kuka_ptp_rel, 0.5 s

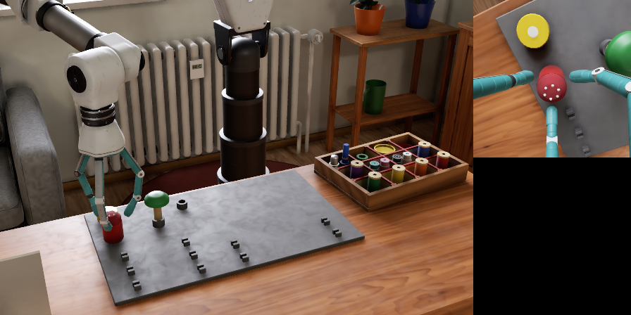R joints 66 86 -84 107 82 -73 -8, 441 -562 900, 0 0 -100, 86 50 0, 51, tips 0 -32 199, 27 16 199, -28 16 199. Torso joints 439. Base. Camera 1405 -830 1534, -77 44 -46, 50 87 -1

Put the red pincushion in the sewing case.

PTP_REL {A1 -0.55, A2 -0.26, A3 -0.18, A4 -0.38, A5 -0.27, A6 0.70, A7 -0.03}
GRIP(44.0)
SET_thumb({thumb_x 0.0, thumb_y 5.0, thumb_z 0.0})
SET_index({index_x -4.1, index_y -2.0, index_z 0.1})
SET_middle({middle_x 4.7, middle_y -2.2, middle_z 0.1})
